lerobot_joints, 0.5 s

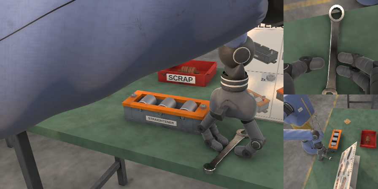R joints 126 48 -133 102 -71 19 43, 759 -414 852, 0 1 -100, -9 100 1, 26, tips 0 -25 158, 15 24 160, -15 23 160. Torso joints 512. Base. Camera 212 -724 1306, 59 69 -42, 73 -68 -8
{"j1.pos": 125.8, "j2.pos": 48.4, "j3.pos": -132.6, "j4.pos": 102.2, "j5.pos": -71.2, "j6.pos": 19.4, "j7.pos": 43.2, "grip.pos": 17, "thumb_x.pos": 0.0, "thumb_y.pos": -24.8, "thumb_z.pos": 158.3, "index_x.pos": 15.2, "index_y.pos": 23.6, "index_z.pos": 159.8, "middle_x.pos": -15.2, "middle_y.pos": 23.5, "middle_z.pos": 159.7, "t1.pos": 512.0, "forward.pos": 0.0, "left.pos": 0.0, "turn_left.pos": 0.0}

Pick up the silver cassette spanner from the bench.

{"j1.pos": 125.9, "j2.pos": 48.4, "j3.pos": -132.5, "j4.pos": 102.2, "j5.pos": -71.4, "j6.pos": 19.5, "j7.pos": 43.3, "grip.pos": 10, "thumb_x.pos": 0.0, "thumb_y.pos": -19.9, "thumb_z.pos": 158.5, "index_x.pos": 15.2, "index_y.pos": 18.7, "index_z.pos": 159.9, "middle_x.pos": -15.2, "middle_y.pos": 17.3, "middle_z.pos": 160.2, "t1.pos": 512.2, "forward.pos": 0.1, "left.pos": 0.0, "turn_left.pos": 0.0}
